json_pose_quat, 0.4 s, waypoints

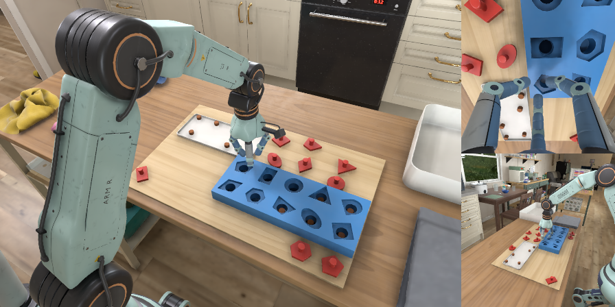R 457 -45 885, 1 -2 -100, -85 53 -2, 30, tips 0 -23 146, 20 12 147, -20 11 147. Base. Camera -78 -353 1526, 57 40 -71, 50 -86 -8
{"arm": {"position": [0.457, -0.045, 0.885], "rotation": [0.000, -0.486, 0.874, -0.012], "gripper": 0.030, "thumb": [0.000, -0.023, 0.146], "index": [0.020, 0.012, 0.147], "middle": [-0.020, 0.011, 0.147]}, "base": [0.000, 0.000, 0.000]}

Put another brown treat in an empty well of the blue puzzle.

{"arm": {"position": [0.526, 0.069, 0.860], "rotation": [0.003, -0.577, 0.817, 0.001], "middle": [-0.020, 0.012, 0.147]}}
